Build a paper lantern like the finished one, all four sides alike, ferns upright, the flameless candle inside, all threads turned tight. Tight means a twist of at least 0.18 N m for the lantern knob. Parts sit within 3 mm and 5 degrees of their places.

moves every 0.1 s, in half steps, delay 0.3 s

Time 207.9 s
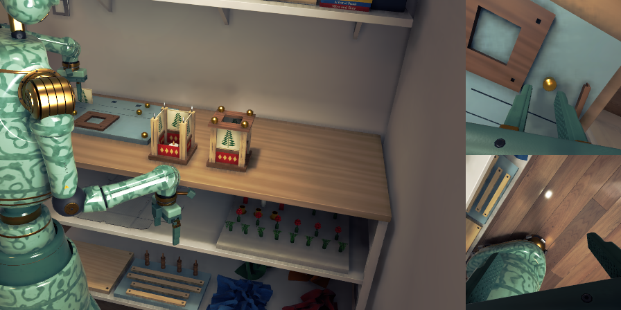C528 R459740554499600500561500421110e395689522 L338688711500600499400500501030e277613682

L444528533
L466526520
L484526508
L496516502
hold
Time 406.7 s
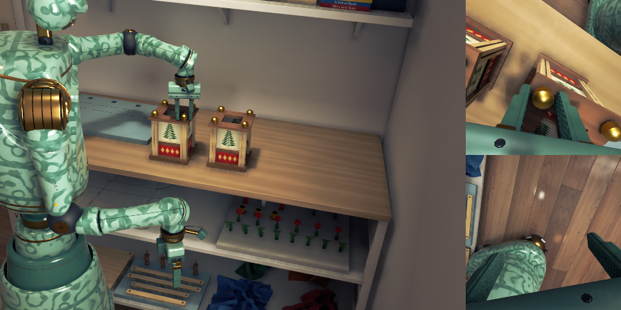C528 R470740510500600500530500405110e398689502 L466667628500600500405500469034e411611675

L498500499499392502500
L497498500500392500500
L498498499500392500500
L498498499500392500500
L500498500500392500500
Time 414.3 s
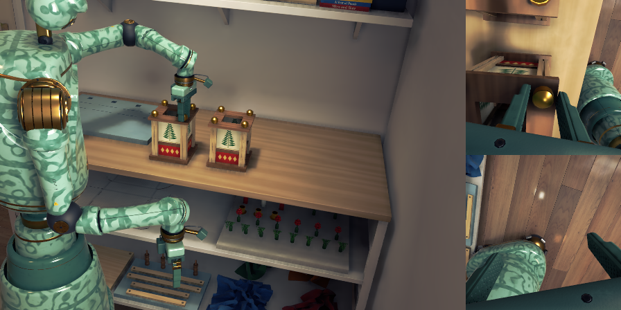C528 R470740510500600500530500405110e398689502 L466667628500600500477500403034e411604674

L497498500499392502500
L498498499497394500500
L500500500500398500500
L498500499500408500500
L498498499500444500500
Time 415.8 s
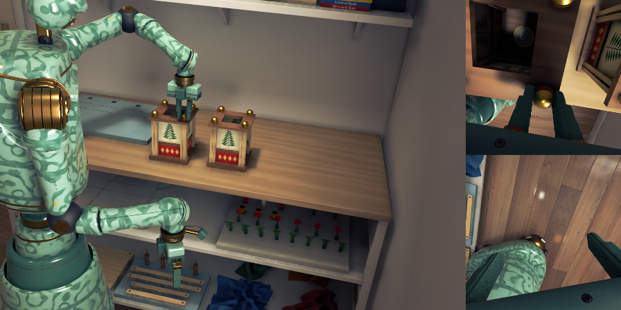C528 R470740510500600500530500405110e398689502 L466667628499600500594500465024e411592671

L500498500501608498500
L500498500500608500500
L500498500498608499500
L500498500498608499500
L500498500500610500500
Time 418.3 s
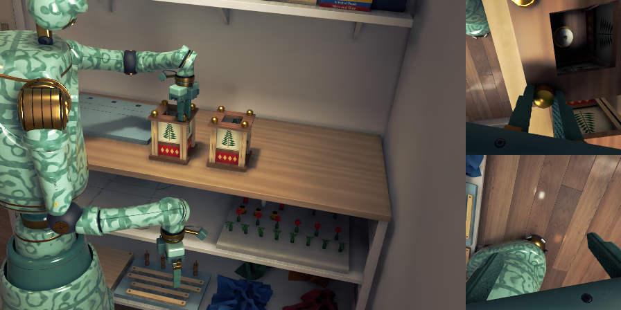C528 R470740510499600500530500405110e398689502 L466667628499600500563501578024e411631671

hold
hold
hold
L499498502500498500510
L499498502500488500500
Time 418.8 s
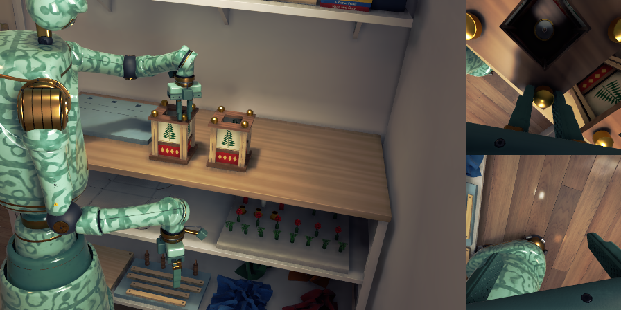C528 R470740510500600500530500405110e398689502 L466668628499600500593501538024e411635669

L499498502500454500500
L498500499500420500500e499484509
L498500499500402500500
L498498499500396500500
L500498500500394500500
L500498500500392500500
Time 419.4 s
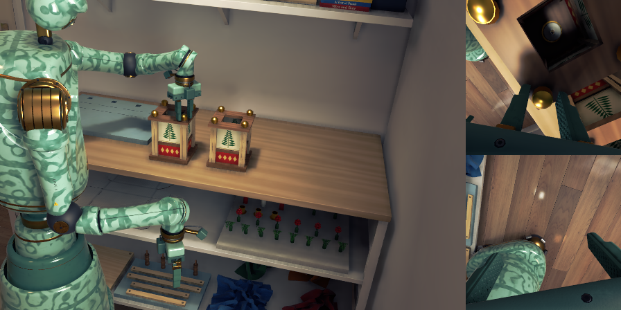C528 R470740510500600500530500405110e398689502 L466668628499600500568501573034e411631671

L498498499500390500500
L498498499498392499500e498478506
L499498502498392499500
L499500502499392502500
L498500499499392502500
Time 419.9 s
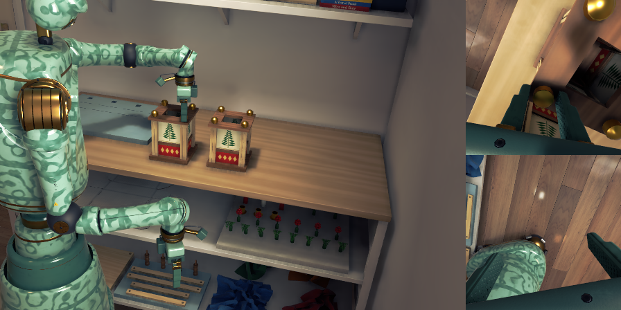C528 R470740510500600500530500405110e398689502 L466667628500600500472500596034e410623673

L500498497500392500500
L498498499500394500500
L498498499499392502500
L500498500499390502500
L500498500500394500500
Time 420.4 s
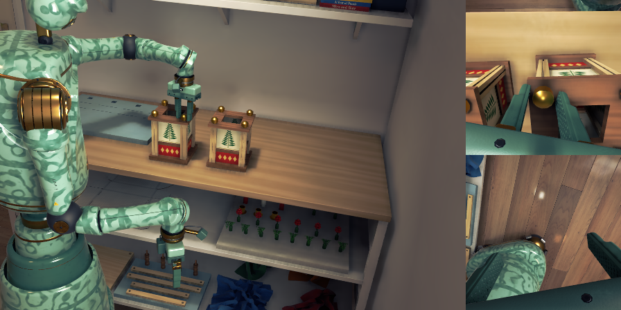C528 R470740510500600500530500405110e398689502 L466667628500600500403500525034e410615674

L498498499500398500500
L498498499500410500500
L500498500500446500500
hold
hold
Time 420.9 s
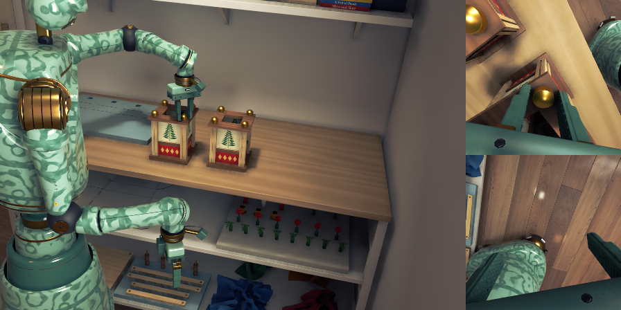C528 R470740510500600500530500405110e398689502 L466667628500600500428500431034e411607674

L498500499500500500500
hold
hold
L499498502500502500482
L499498502500510500500
L500500500500534500500
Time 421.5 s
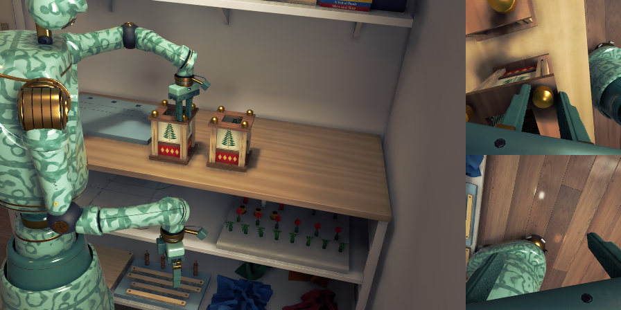C528 R470740510500600500530500405110e398689502 L466667628500600500439500421034e411607674

L498500499500560500500
L498500499500584500500
L498500499500602500500
L498500499500608500500
L498500499500608500500
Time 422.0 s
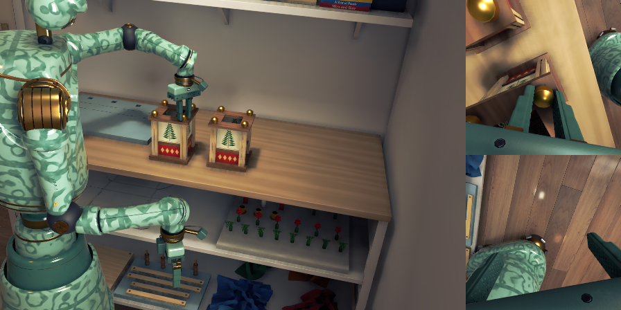C528 R470740510500600500530500405110e398689502 L466667628500600500416500445024e410610674

L498500499500608500500
L498500499500608500500
L498500499500608500500e500538497
L498502499500610500500
L498502499498608499500
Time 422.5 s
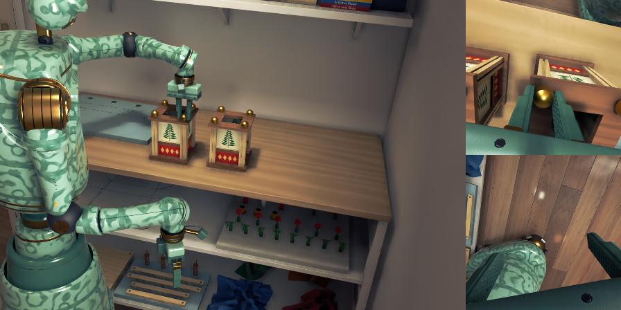C528 R470740510500600500530500405110e398689502 L466667628499600500410499544024e411617674

L498502499498608499500
L498502499500608500500
L499502502500608500500
L499502502498608499500
L499502502498606499500
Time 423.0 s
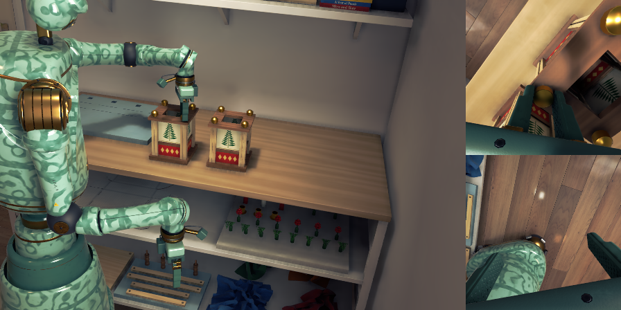C528 R470740510500600500530500405110e398689502 L466667628499600500483500598024e411624673

L499502502500592500500
L499502502501576498500e499530487
L499502502501546498500
hold
L500502500
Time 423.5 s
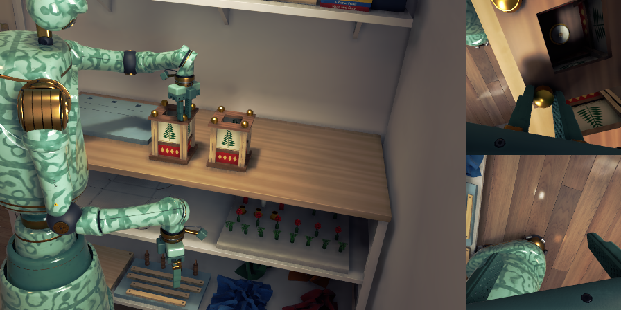C528 R470740510500600500530500405110e398689502 L466667628499600500576501565025e411633670

hold
L500502500500500500523
hold
hold
hold
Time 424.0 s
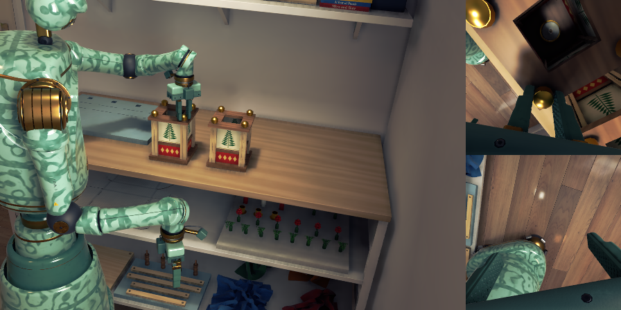C528 R470740510500600500530500405110e398689502 L466667628500600500584500554029e411634669

L498496499
L498478499
L498456499500498500500
L494436495500488500500
L484424488500476500500
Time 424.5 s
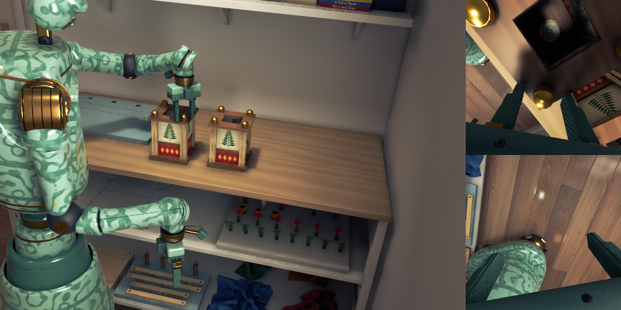C528 R470740510500600500530500405110e398689502 L466667628500600500584500554048e411634669

L469432478499468502500e500416517
L456448468499466502500e493426517
L443464459499464502500
L435476453499462502500
L430484449500464500500
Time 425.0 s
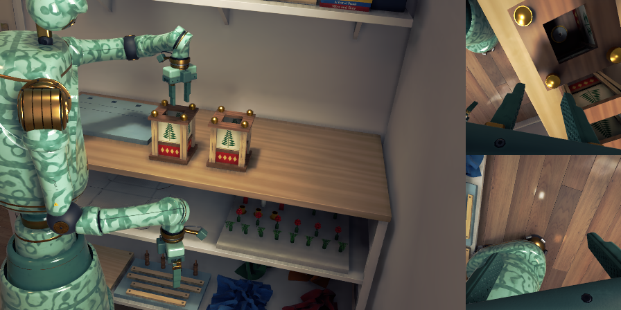C528 R470740510500600500530500405110e398689502 L460649623500600500570500571048e412614674

L433488449498464499500
L440490454497466500500
L448496462499472502500
L464508474499478502500
L483518485499486502500
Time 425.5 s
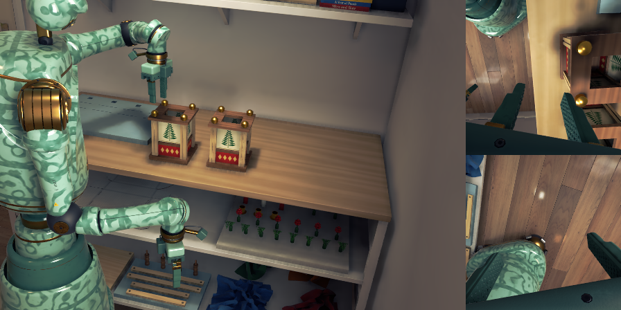C528 R470740510500600500530500405110e398689502 L443644610501600500541500591048e410603674

L495514494499492502500
hold
hold
hold
hold
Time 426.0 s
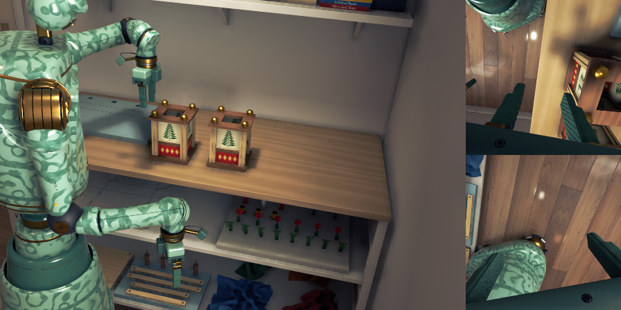C528 R470740510500600500530500405110e398689502 L438647607500600499530500596048e411602673

hold
hold
hold
hold
hold
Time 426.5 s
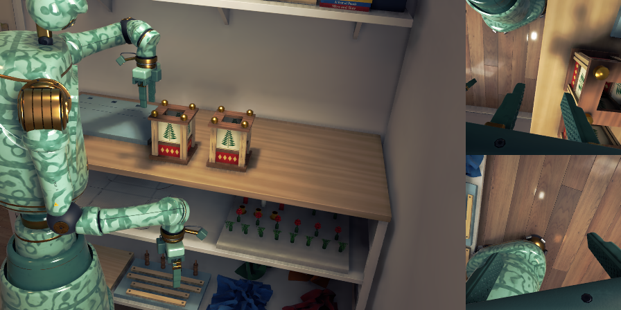C528 R470740510500600500530500405110e398689502 L438647607500600499530501595048e411602673

hold
hold
hold
hold
hold
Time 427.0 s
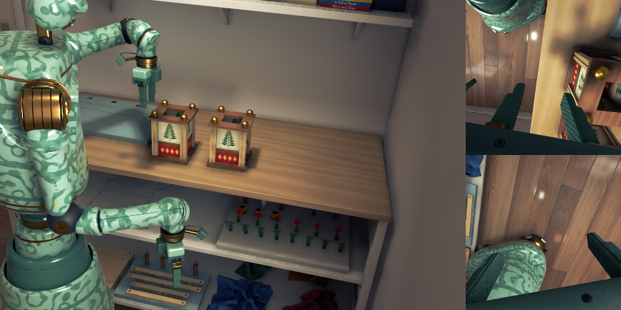C528 R470740510500600500530500405110e398689502 L438647607500600499530501595048e411602673

done
